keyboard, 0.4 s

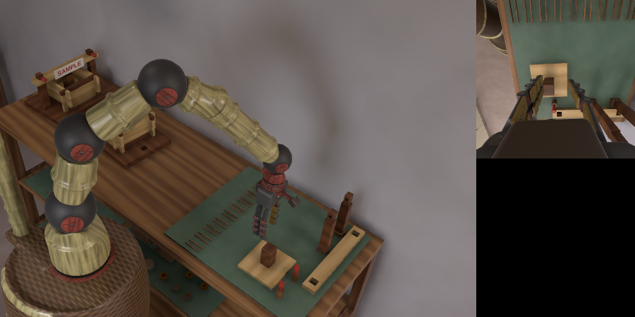R 152 1206 1069, -1 100 1, 62 0 78, 56. Base. Camera 2161, 3 66 75, 100 -5 0

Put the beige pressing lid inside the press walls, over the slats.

> f4 s1
